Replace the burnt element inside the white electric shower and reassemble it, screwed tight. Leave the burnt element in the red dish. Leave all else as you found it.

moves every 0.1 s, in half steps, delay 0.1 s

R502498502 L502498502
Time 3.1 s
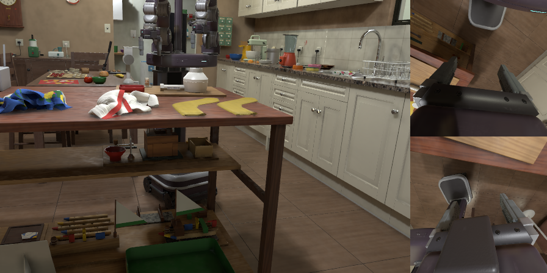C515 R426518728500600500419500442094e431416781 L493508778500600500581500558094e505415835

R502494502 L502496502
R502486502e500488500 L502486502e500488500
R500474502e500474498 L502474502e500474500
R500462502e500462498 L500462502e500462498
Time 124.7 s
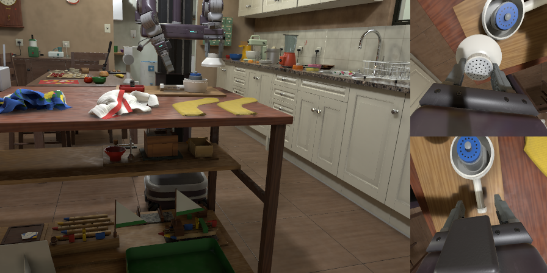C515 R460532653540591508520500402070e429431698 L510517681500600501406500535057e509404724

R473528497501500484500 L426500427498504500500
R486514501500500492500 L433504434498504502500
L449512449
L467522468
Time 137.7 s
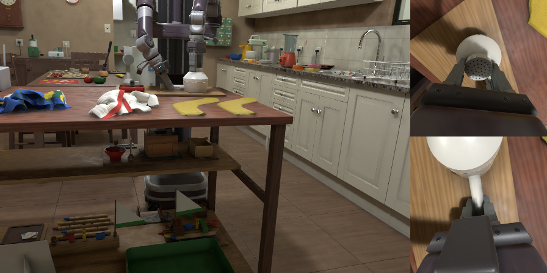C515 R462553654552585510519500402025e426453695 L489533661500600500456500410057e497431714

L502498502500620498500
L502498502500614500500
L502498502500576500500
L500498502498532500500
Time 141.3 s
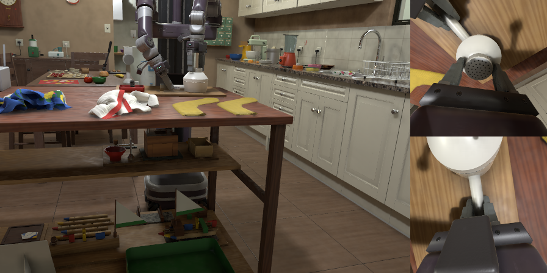C515 R462553654551585510519500402025e426453695 L489533660500600500562500578057e497431714

L500498502500500500490
L500498502500506500490
L500498502500540500490
L500498502500582500500
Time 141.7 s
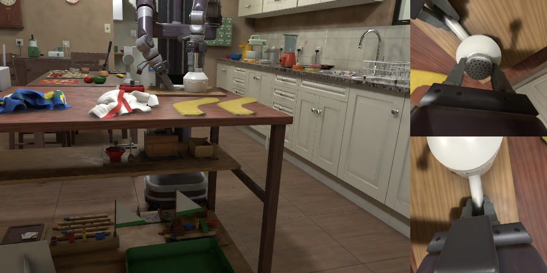C515 R462553654552585510519500402025e426453695 L489533660500600500565500576057e497431714

L500498502500608500500
L500498502500612500500
L501498504498612500500
L501498504498612500500
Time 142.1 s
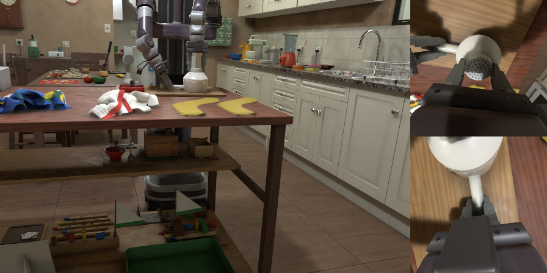C515 R462553654552585510519500402025e426453695 L489533660500600501599500510057e497431714

L502498502500612498500
L502498502500612498500
L502498502500612498500
L502498502500612498500
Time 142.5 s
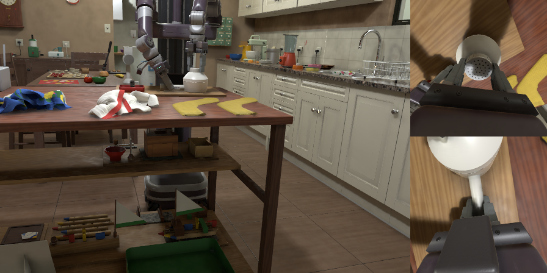C515 R462553654552585510519500402025e426453695 L489533660500600500576500435057e497431714

L502498502500612498500
L500498502498612498500
L500498502498602498500
L502498502500590498500
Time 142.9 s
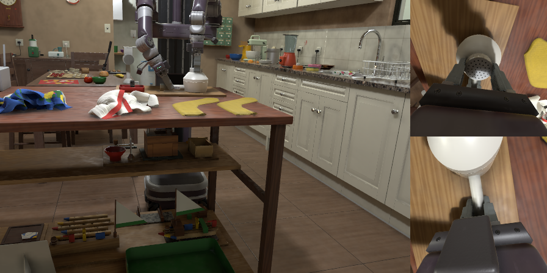C515 R462553654552585510519500402025e426453695 L489533661500600500506500400057e497431714

L502498502500580500500
L500498502498576500500
L501498504498570500500
L501498504500566500500
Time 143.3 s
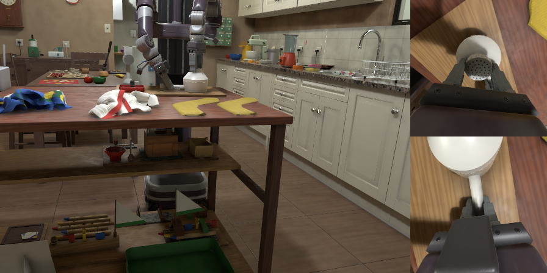C515 R462553654552585510518500402025e426453696 L489533660500600500452500412057e497432714

L501498504500560500500
L501498504500552500500
L501498504500534500500
L501498504500516500500
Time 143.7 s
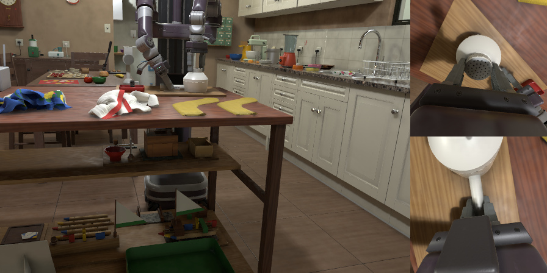C515 R462553654552585510518500402026e426453696 L489533660500600500424500436058e497431714

hold
hold
R500498502500498500536 L500498502500502500523
hold
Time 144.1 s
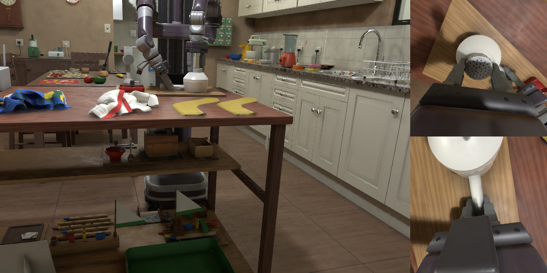C515 R462553654551585510519500402025e426453695 L490533660500600500422500437058e497431714

L500498502
hold
R495488503 L501486504
R482468500 L501460504
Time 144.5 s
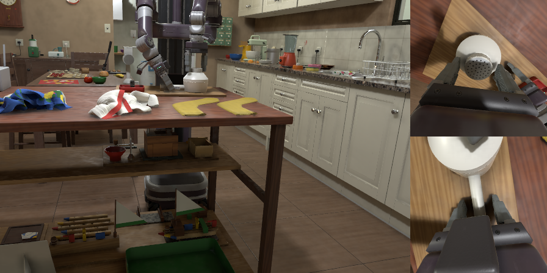C515 R462553654551585510519500402061e426453695 L489533660500600500421500438080e497431714

R471444496 L502434508
R464426495 L504416518
R465414497 L505414536
R473410497 L508426560
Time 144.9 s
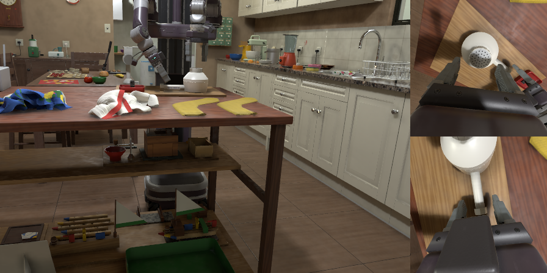C515 R456541653552585510519500402061e422444695 L490519662500600500421500438080e498421717

R480412500500500500500 L511446575
R486422501 L512466577
R490436500 L512480567
R494452499 L509488555
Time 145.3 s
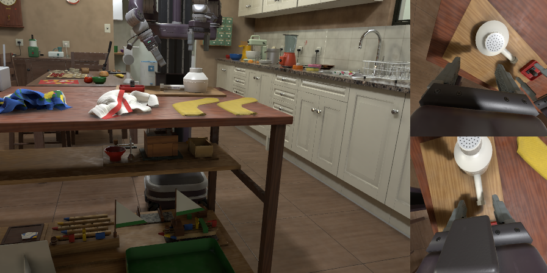C515 R452524652552585509519499402061e419429698 L492509677500600499421500438080e499405726

R496468499 L506494538
R498482500 L502498520
hold
hold
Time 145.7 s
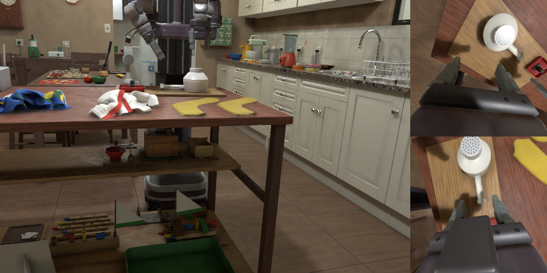C515 R451518652551585510519500402061e418424699 L493508683500600500421500438080e499400731

hold
hold
hold
hold
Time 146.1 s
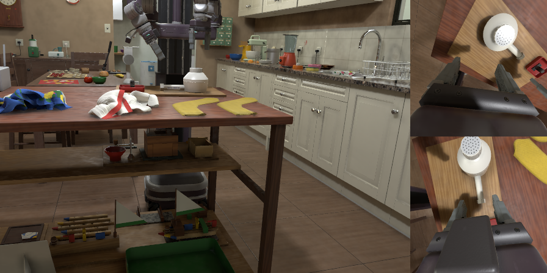C515 R451519652552585510519500402061e418424699 L493508683500600500421500438080e499400731

hold
hold
hold
hold
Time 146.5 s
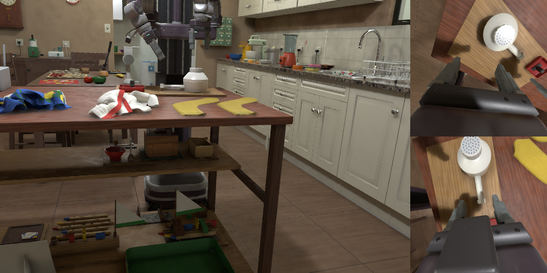C515 R451519652552585510519500402061e418424699 L493508683500600500421500438080e499400731

done
